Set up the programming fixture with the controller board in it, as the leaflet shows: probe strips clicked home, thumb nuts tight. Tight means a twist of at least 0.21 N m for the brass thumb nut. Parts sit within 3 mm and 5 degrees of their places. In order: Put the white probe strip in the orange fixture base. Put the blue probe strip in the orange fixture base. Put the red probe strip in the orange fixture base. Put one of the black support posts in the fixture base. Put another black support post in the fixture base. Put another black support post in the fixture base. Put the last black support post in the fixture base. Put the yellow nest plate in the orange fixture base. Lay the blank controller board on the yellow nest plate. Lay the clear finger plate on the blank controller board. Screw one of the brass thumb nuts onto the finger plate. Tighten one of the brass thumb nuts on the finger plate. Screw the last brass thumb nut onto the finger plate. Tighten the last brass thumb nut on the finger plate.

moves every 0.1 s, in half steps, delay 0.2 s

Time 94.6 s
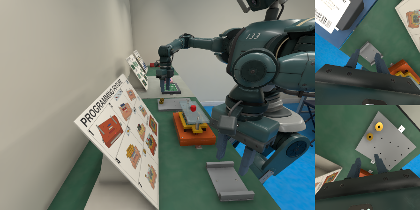C524 R506576469499600500568500573040e549509531 L540570318500600500446500584045e606514281

R491562520500518500500
R497540506
R500518500500502500500
hold
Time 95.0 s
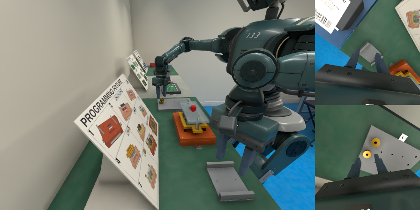C524 R503591476500600501579500562040e549514532 L540570318500600500446500584045e606514281

hold
hold
R499514499
R499528499
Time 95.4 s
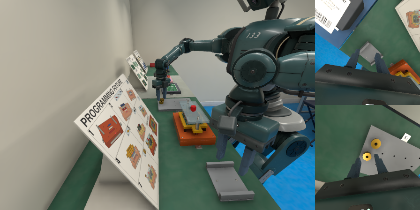C524 R503592476500600501579500562040e549515532 L540570318500600500446500584045e606514281

R501534499
R500528500
R500516500
hold
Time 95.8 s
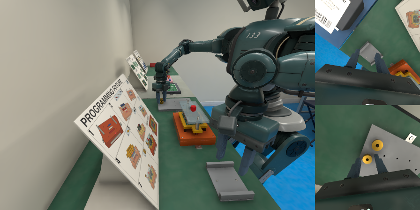C524 R503598476500600501579500562040e548517531 L540570318500600500446500584045e606514281

hold
R500500500500500500460
hold
hold
hold
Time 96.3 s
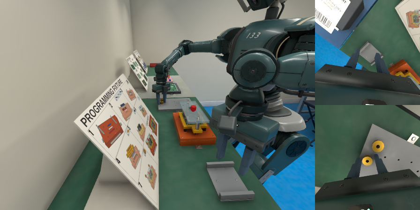C524 R503599476500600501579500562030e548518531 L540570318500600500446500584045e606514281

hold
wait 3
R501476499500490500500
R501448496500476500500
R504420487500460500500e504462504 Le500502500
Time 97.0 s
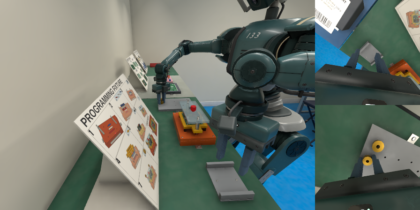C524 R503598476500600501578499562026e548517531 L540570318500600500446500584045e606514281

R510408476500448500500e501458501
R515406461501442501500e493460493 Le500504500
R519416445500440500500
R525430431501440499500
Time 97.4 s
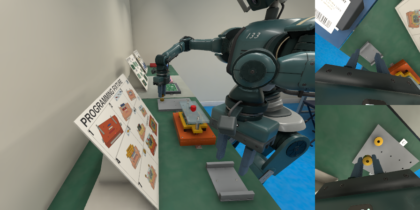C524 R504583473499600501559500581026e549511531 L540570318500600500446500584045e606514281

R528442420501442499500
R533456410500440500500
R533468407500440500500
R534478406500442500500e454478433
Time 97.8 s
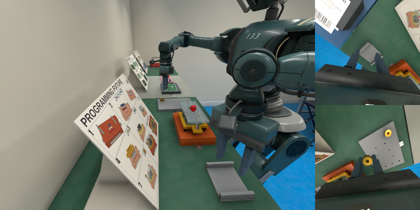C524 R510566456499600501512499599026e541503522 L540570318500600500446500584045e606515281

R533486402500442500500
R533492402500442500500
R534498403499442499500
R534500403499442499500
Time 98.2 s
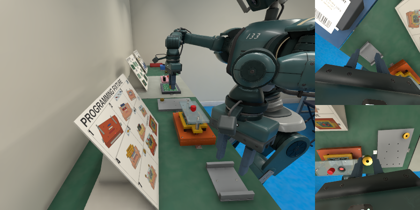C524 R517562435499600501468498595026e531500506 L540570318500600500446500584045e606515281

R534502403500442500500e470498409
R534502400500440500500e476498403
R534504400500440500500e482504401
R533508402499442499500e489508402
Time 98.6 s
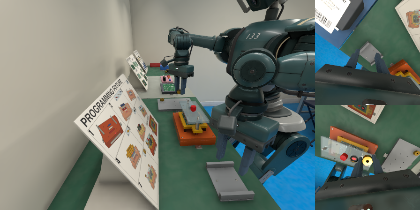C524 R524562416499600501435499576026e526500491 L540570318500600500446500584045e606515281

R533512402497442500500
R533518404499442501500
R528524414499446501500
R519534442500462500500
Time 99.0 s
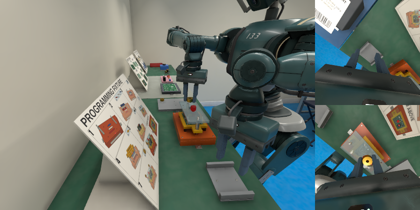C524 R533564392499600500406499534026e523502464 L540570318500600500446500584045e606515281

R509536472500478500500
R502522493
R499508499
R500500500500500500500
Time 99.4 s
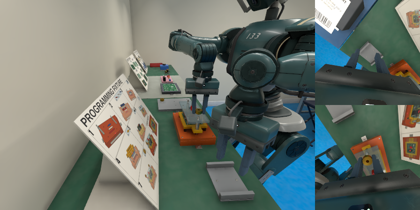C524 R537571381499600501400499510026e525507455 L540570318500600500446500584045e606515281

R500500500
hold
R499504501499500499500
R500508500
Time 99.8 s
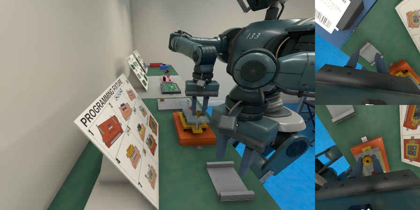C524 R537571381499600500400499509026e525507455 L540570318500600500446500584045e606515281

R501510501
R500510500
R500510500
R500508500
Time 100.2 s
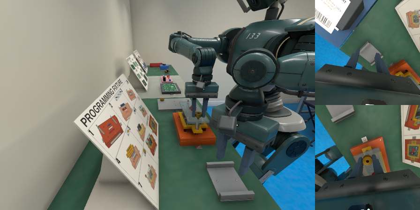C524 R537573381500600500400500509026e524508455 L540570318500600500446500584045e606515281

R500506500
R500506500
hold
hold
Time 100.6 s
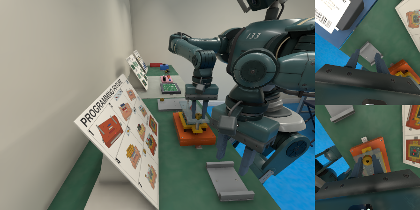C524 R537574381500600500400500509026e524509455 L540570318500600500446500584045e606515281

R499504499500516500500
R497504500500538500500
R497504500500568500500
R499504501500596500500
R500504500500610500500
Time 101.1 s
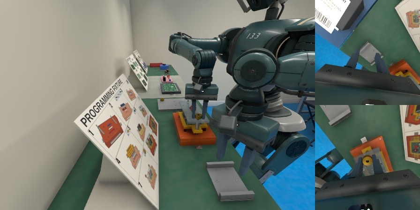C524 R537574381500600500402500522026e524509455 L540570318500600500446500584045e606515281

R500504500500612500500
R500504500499610499500
R500504500499610499500
R500504500501612499500e501490499
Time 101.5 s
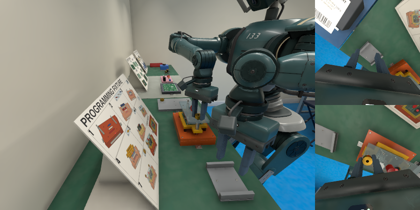C524 R537574381499600500452500588026e524507455 L540570318500600500446500584045e606515281

R500504500500612497500
R500504500499610499500
R500504500500610500500
R500504500500610500500
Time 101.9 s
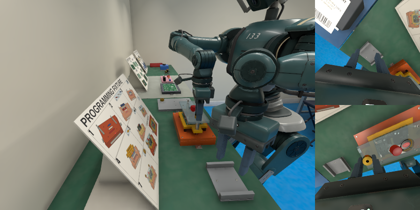C524 R537574381500600500532500595026e525505455 L540570318500600500446500584045e606515281

R500504500500612500500
R500504500501612499500
R500504500501612499500
R500504500500610500500
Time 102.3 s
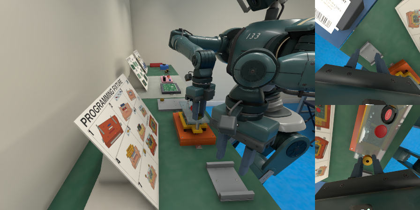C524 R537574381499600500591501541026e525504454 L540570318500600500446500584045e606515281

R500504500501612499500e504484493
R500504500501612499500
R500504500500612500500
R500504500500612500500
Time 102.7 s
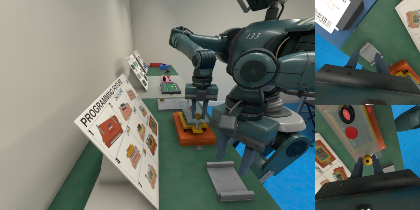C524 R537574381499600500592500461026e526500454 L540570318500600500446500584045e606515281

R500504500501612499500
R500502500500610497500
R499502501500610500500
R499502501500614500500
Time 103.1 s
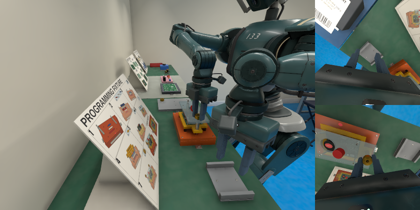C524 R537575381500600500535500406026e526498453 L540570318500600500446500584045e606515281

R499502501500612500500
R499502501501612499500
R499502501501606499500
R499502501500586500500
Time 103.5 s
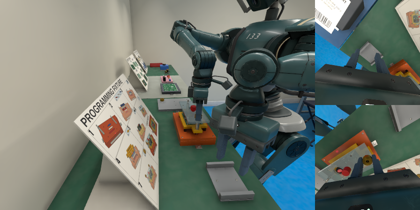C524 R537575381499600499463499407026e527495452 L540570318500600500446500584045e606515281

R499504501501560499510
R499502501501510499500
R500502500500464500500
R501500499499426501500
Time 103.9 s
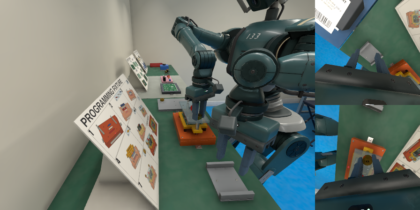C524 R537575381500600500415500447029e528492451 L540570318500600500446500584045e606515281

R500500500499402501500
R500500500500392500500
R500500500500390500500
R500500500500388500500
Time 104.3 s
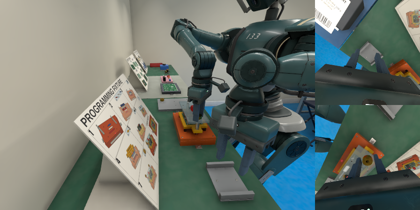C524 R537575381499600499449499414036e527495452 L540570318500600500446500584045e606515281

R500500500499390501500
R499500499499390501500
R500500500500390500500
R500500500500390500500
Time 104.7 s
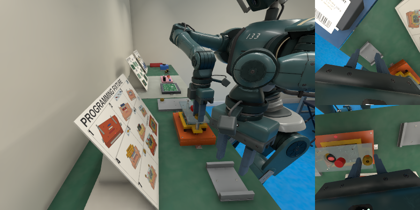C524 R537575381499600499537500407036e526500453 L540570318500600500446500584045e606515281

R500500500500392500500
R500500500500390500500
R500500500499390501500e499506501
R500500500497392500500
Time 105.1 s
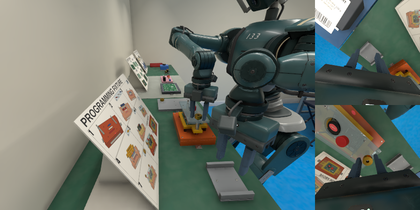C524 R537575381500600500594500465036e525503454 L540570318500600500446500584045e606515281

R500500500500390500500
R500500500500390500500
R500500500500390500500
R500500500500390500500
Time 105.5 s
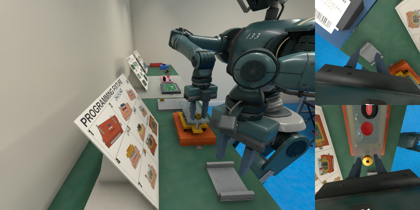C524 R537575381500600500590500544036e525505454 L540570318500600500446500584045e606515281

R499500499499390501500
R499500499499388501500
R500500500500392500500
R501500501500390500500
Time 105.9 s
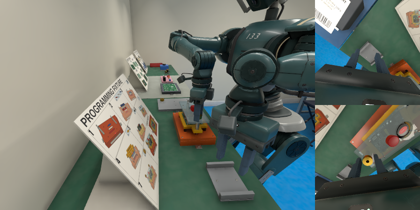C524 R536575381500600499529501596036e524507455 L540570318500600500446500584045e606515281

R500500500500388500500
R500500500500392500500e500500500
R501500499499390501500
R500500500499388501500
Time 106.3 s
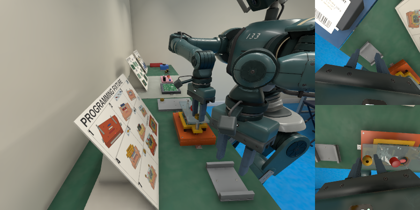C524 R537575381500600500449500586036e524508455 L540570318500600500446500584045e606515281

R500500500500394500500
R500500500501414501500
R500500500500438500500
R500500500500466500500
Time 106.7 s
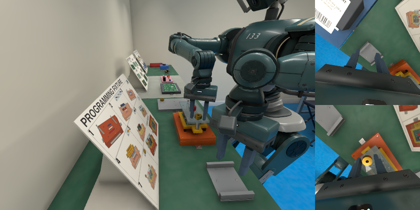C524 R537575381500600500403500524036e524509455 L540570318500600500446500584045e606515281

hold
hold
R500500500500524500464
R500500500500550500500
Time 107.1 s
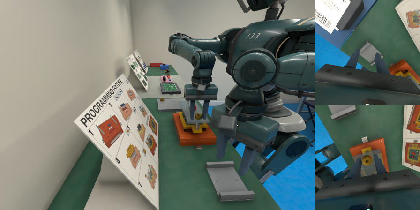C524 R537575381500600500400500503036e524509455 L540570318500600500446500584045e606515281

R500502500500576500500
R499502499500598500500
R499502499500608500500
R499502499500604500500
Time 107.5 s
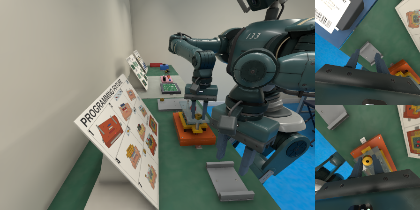C524 R537575381500600500411500545027e524509455 L540570318500600500446500584045e606515281

R499502499500580500500
R499502499500554500500
R499502499500538500500
R499502499500536500500
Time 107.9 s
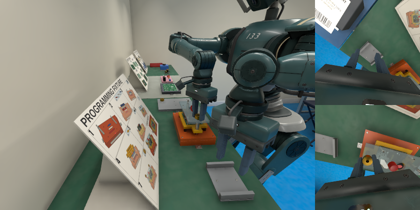C524 R537575381500600500458500591027e524508455 L540570318500600500446500584045e606515281

R499502499500536500500e501490499
R499502499500542500500
R500502500500566500500
R500502500501594499500
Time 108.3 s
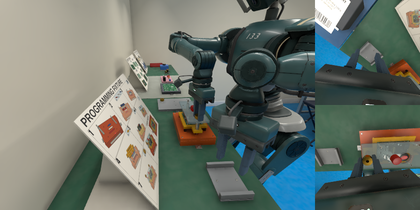C524 R537575381499600499481500598027e524507455 L540570318500600500446500584045e606515281

R500502500501606499500
R499502499500608500500
R499502499500610500500
R500502500500610500500
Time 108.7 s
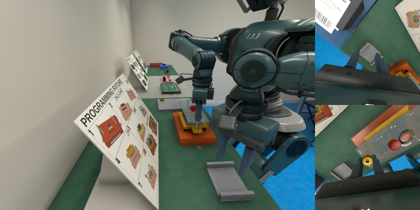C524 R537575381500600500551500586027e525505454 L540570318500600500446500584045e606515281

R500502500500610500500
R500502500501610499500
R500502500499610499500
R500502500500612500500
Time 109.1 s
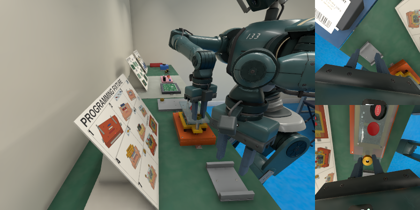C524 R537575381499600500595501531027e525504454 L540570318500600500446500584045e606515281

R500502500501610499500
R500502500500610497500
R500502500500610500500
R500502500500610500500
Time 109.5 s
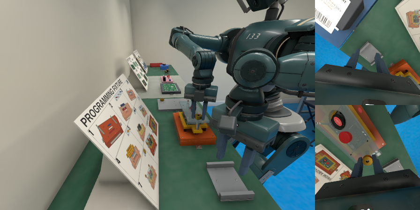C524 R537575381499600500587500451027e525502454 L540570318500600500446500584045e606515281

R500502500500610500500
R500502500501610499500e506480494
R500502500501610499500
R500502500500610500500
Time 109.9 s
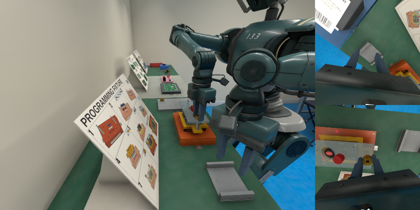C524 R537575381499600500514500401027e526498453 L540570318500600500446500584045e606515281

R500502500500612500500
R500502500501606499500
R500502500501588499500
R500502500501560499510
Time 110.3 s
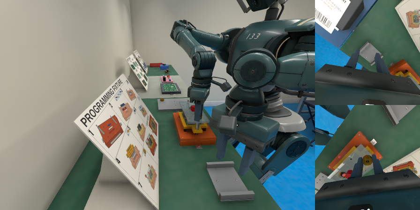C524 R537575381499600499445499416027e527495452 L540570318500600500446500584045e606515281

R500502500500512500509
R500502500500464500500
R500500500500424500500
R500498500500402500500
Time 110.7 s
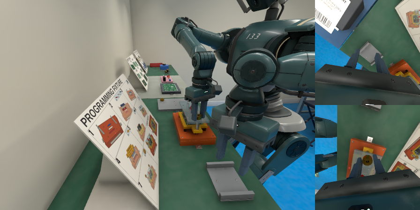C524 R537575381499600499418499443036e528493451 L540570318500600500446500584045e606515281

R500498500500392500500
R500500500500390500500
R499500501500388500500
R499500499500388500500
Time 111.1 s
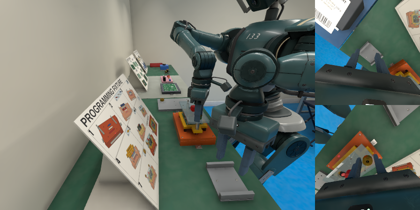C524 R537575381500600500476500403036e527497453 L540570318500600500446500584045e606515281

R500500500499390501500
R500500500499390501500
R500500500500390500500
R500500500500388500500
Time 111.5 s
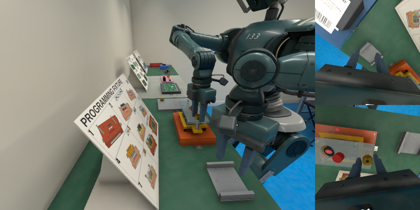C524 R537575381499600500555500417036e526501454 L540570318500600500446500584045e606515281

R500500500500392500500
R500500500500392500500
R499500499500390500500
R500500500500390500500e499504504
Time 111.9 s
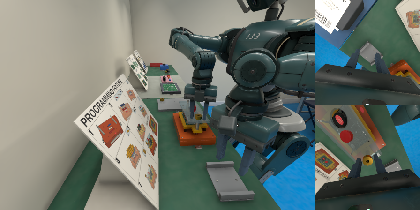C524 R537575381500600500599500484036e525504454 L540570318500600500446500584045e606515281

R500500500500390500500
R500500500499388501500
R500500500499392499500
R500500500500390500500
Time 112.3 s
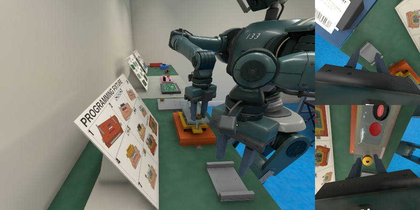C524 R537575381499600500579500561036e525505454 L540570318500600500446500584045e606515281

R500500500500390500500
R500500500500390500500
R500502500500390500500
R501502499499390501500
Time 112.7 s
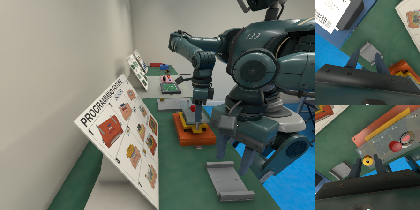C524 R537575381500600500508500600036e524507455 L540570318500600500446500584045e606515281

R501500499499390501500
R500498500500388500500
R500500500500388500500e500500500
R500500500500396500500
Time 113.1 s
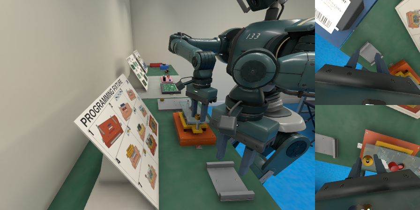C524 R537575381500600499433500574036e524509455 L540570318500600500446500584045e606515281

R500500500500414500500
R500500500500438500500
R500500500499466501500
hold
